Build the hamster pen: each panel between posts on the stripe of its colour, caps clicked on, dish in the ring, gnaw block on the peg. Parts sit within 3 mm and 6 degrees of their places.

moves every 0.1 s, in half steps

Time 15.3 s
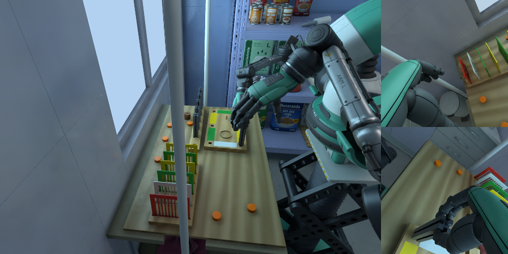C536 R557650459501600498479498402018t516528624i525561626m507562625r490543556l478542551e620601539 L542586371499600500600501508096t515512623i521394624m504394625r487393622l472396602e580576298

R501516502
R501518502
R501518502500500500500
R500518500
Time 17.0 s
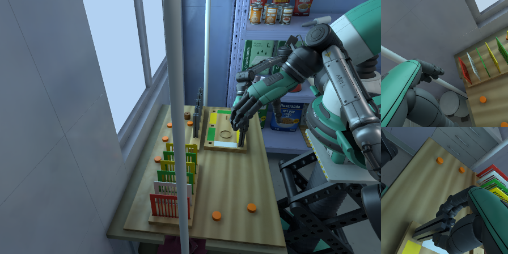C536 R557654459501600498479499402024t515525624i525563626m506565624r490543556l478542551e620602539 L542586371499600500600501508096t515512623i521394624m504394625r487393622l472396602e580576298

Rt500494500i500509500m500507500r500499502l500499501
Rt500494500i499510500m500507501r501497503l501498505
Rt500496500r500498506l500499504
Rt500499500m500503500r500499504l500500504
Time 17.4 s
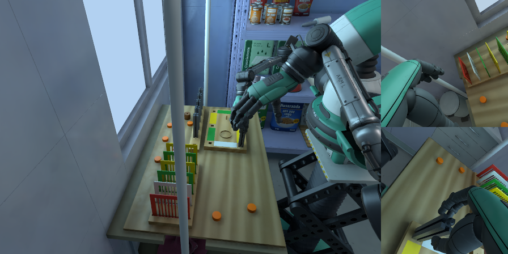C536 R557654459501600498479499402038t515520624i524573626m506572625r490540560l478540555e620602539 L542586371499600500600501508096t515512623i521394624m504394625r487393622l472396602e580576298

R500498500l501499504
R500488500m500501500r500500502
R500474500r500500502l501499503
R496460506r500500502
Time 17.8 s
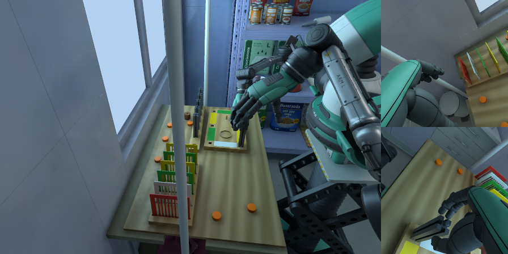C536 R557651459501600498479498402038t515520624i524574626m506573625r490540563l479539558e620602539 L542586371499600500600501508096t515512623i521394624m504394625r487393622l472396602e580576298

R488450513r500500502
R464448529500498500500r500500502
R438456545500494500500r500500502
R415474553502492499500
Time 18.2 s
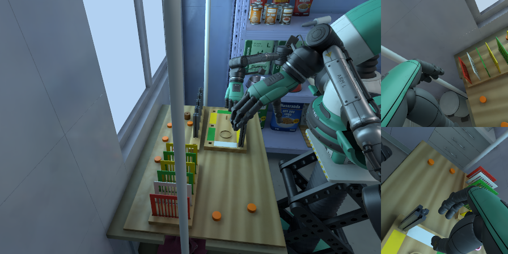C536 R547640466501600498481498402038t515520624i524574626m506573625r490540566l479539559e617601538 L542586371499600500600501508096t515512623i521394624m504394625r487393622l472396602e580576298

R402496552502492499500
R397512545503492501500e432524472
R396522537503492501500e427520466
R395528529503492501500
